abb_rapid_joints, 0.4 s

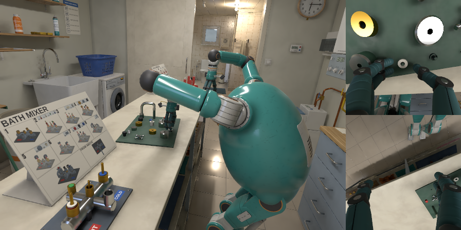R joints 138 93 -81 130 123 -96 -20, 345 -239 201, 0 -1 -100, 4 100 -1, 126, tips 0 -75 146, 12 74 147, -12 74 147. L joints 125 47 -93 105 -77 77 3, 451 37 41, 0 3 -100, 20 -98 -3, 40, tips 0 29 146, 12 -29 147, -12 -28 147. Torso joints 402. Base. Camera -169 1000 501, 51 -80 -33, -84 -55 5
T_ROB_R: MoveAbsJ [137.5,93.0,-81.1,130.3,122.6,-96.1,-19.9], vmax, fine, tool0;
T_ROB_R: g_MoveTo 126.1;
T_ROB_R: Set_thumb [0.0,-74.9,145.6];
T_ROB_R: Set_index [11.5,73.6,146.7];
T_ROB_R: Set_middle [-11.5,73.6,146.7];
T_ROB_L: MoveAbsJ [125.2,47.0,-92.5,105.2,-76.9,76.8,3.2], vmax, fine, tool0;
T_ROB_L: g_MoveTo 40.3;
T_ROB_L: Set_thumb [0.0,28.9,145.8];
T_ROB_L: Set_index [11.5,-28.8,146.8];
T_ROB_L: Set_middle [-11.5,-28.2,146.7];
Set_torso [402.2];
Set_base [0.0,0.0,0.0];

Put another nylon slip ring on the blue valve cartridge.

T_ROB_R: MoveAbsJ [137.5,92.9,-81.1,130.2,122.6,-96.1,-19.9], vmax, fine, tool0;
T_ROB_L: MoveAbsJ [123.5,46.5,-93.4,105.5,-78.9,75.3,3.9], vmax, fine, tool0;
T_ROB_L: g_MoveTo 23.8;
T_ROB_L: Set_thumb [0.0,19.1,145.8];
T_ROB_L: Set_index [11.5,-20.9,146.7];
T_ROB_L: Set_middle [-11.5,-20.3,146.7];
Set_base [-0.2,-0.3,0.0];
